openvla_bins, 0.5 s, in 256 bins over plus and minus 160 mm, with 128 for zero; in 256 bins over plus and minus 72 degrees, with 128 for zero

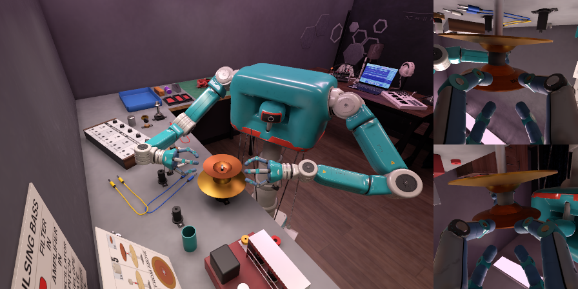R -87 73 892, 98 16 -8, 16 -98 9, 39, tips 0 -27 123, 24 0 123, 0 26 123, -26 0 123. L 119 104 857, -99 3 16, 0 99 -16, 45, tips 0 30 122, 31 0 122, 0 -28 123, -28 0 122. Base. Camera 725, 0 -84 -55

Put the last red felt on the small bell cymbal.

81 104 138 181 130 171 78 128 128 128 128 128 128 128 128 128 128 128 128 140 161 90 131 151 71 95 128 128 128 127 128 128 128 127 128 128 128 129 128 128 128
